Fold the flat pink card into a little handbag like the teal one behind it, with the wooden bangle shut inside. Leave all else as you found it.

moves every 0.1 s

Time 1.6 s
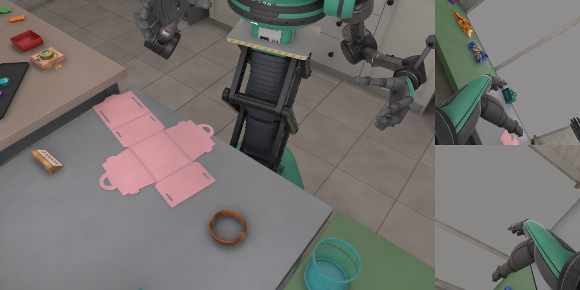C548 R481577401539486409408502461096t515488623i521606624m504606625r487607622l472604602e456649499 L587628404403487478479494598096t515512623i521394624m504394625r487393622l472396602e621666516

hold
hold
hold
Ri499500500m500491500r500498500
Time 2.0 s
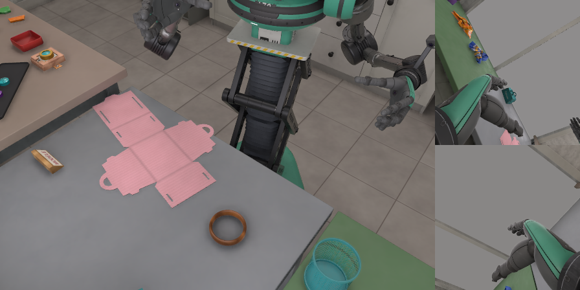C548 R481577400539486409408502461096t515488623i521606624m504606625r487607622l472604602e456650498 L587627404403487478479494598096t515512623i521394624m504394625r487393622l472396602e621666516

Ri497500500m500470494r500475500l501490505
Ri495500500m501448474r501445484l504460505
Ri495500500m502451454r502442458l507438483
Rm502473459r502465448l506450456
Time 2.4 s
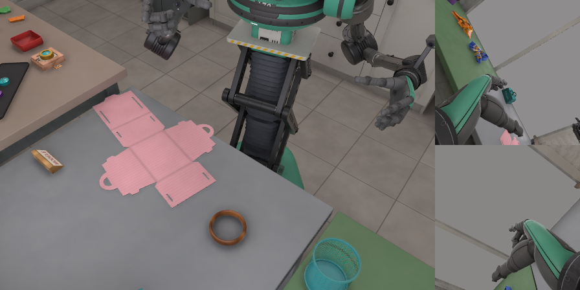C548 R481577400539486409408502461073t515488623i516605624m505547588r489544591l478547596e456649498 L587627404403487478479494598096t515512623i521394624m504394625r487393622l472396602e621666516

Rm501492477r501490464l503479457
Rl500499478
Rl500501494
Rl501500498
Rl501500498
Lm500502500
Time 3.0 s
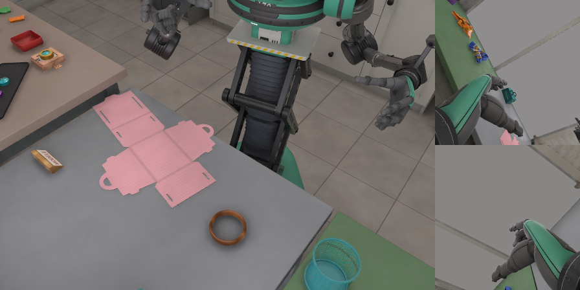C548 R481577400539486409408502461072t515488623i515605624m506544575r490540567l479539562e456649498 L587627404403487478479494598096t515512623i521394624m504394625r487393622l472396602e621666516

Rl500500498 Li498500500m500519499r500511501l500502501
Li496500500m500544485r500542494l502524507
Li495500500m502554462r502563467l506554496
Lm502539457r503549448l507560468
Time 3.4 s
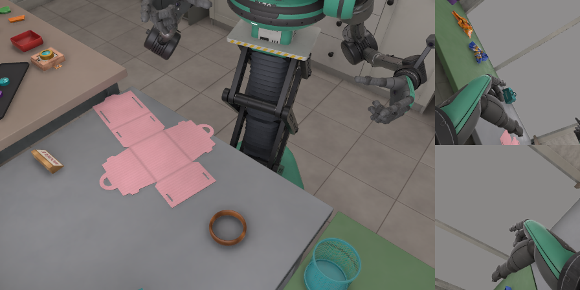C548 R481577400539486409408502461072t515488623i515605624m506544575r490540567l479539560e456649498 L587627404403487478479494598075t515512623i516395624m505449598r489452600l476440605e621666516

Li498500500m502516471l504536455
Ll501509466
Lm500501494l500499485
Lm500500495r500499495l501500495
